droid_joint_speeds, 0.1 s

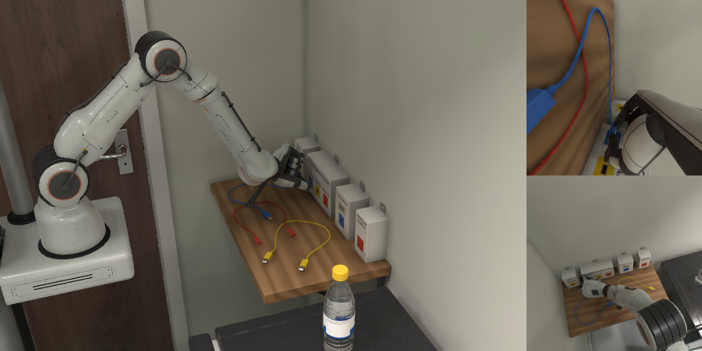R joints -9 43 109 -35 -50 -30, 748 218 41, 82 2 -57, -1 100 3, 1, tips 24 50 154, 26 82 157, 9 64 88, -15 61 79, -31 60 72. Torso joints 578. Base. Camera 176 -1283 936, 24 85 -47, 95 -30 -4

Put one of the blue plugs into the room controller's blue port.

[0.00, 0.04, -0.08, -0.04, 0.04, 0.04, 1.00, 0.000, 0.000, 0.000, 0.000, 0.000, 0.000, 0.000, 0.000, 0.000, 0.000, 0.000, 0.000, 0.000, 0.000, 0.000, 0.000, 0.000, 0.000, 0.00]
